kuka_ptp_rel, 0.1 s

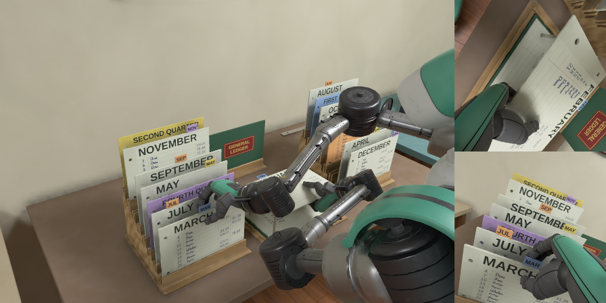R joints 100 -2 -105 96 33 -89 128, 503 156 164, 42 20 -88, 89 -30 35, 12, tips 15 34 124, 24 60 125, 6 60 125, -10 40 66, -22 39 60. L joints 58 -6 -88 91 2 -89 -116, 452 -200 98, 93 -36 -7, -2 -24 97, 0, tips 16 -40 124, 21 -54 126, 4 -51 124, -13 -47 121, -27 -50 109. Torso joints 258. Base. Camera -27 659 738, 60 -64 -48, -72 -69 2

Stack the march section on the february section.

R: GRIP(10.4)
R: SET_thumb({thumb_x 0.0, thumb_y 1.5, thumb_z 0.0})
L: PTP_REL {A1 -0.15, A2 0.36, A3 -0.18, A4 0.32, A5 -0.27, A6 0.49, A7 0.26}
